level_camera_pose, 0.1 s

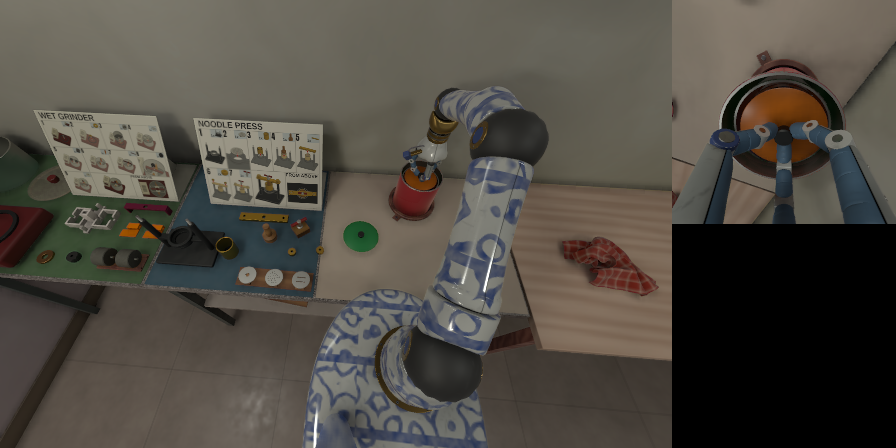R 286 645 597, 0 100 -1, 12 1 99, 15, tips 0 -16 146, 14 8 146, -12 7 146. Base. Head 5 58. Camera 796, 0 85 53, 100 0 0
R572661399500600499512501599015t500500500i500500500m500500500 B500500500 E500500

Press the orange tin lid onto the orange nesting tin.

R572665399500600499512501599014t500525485i472481477m529483477
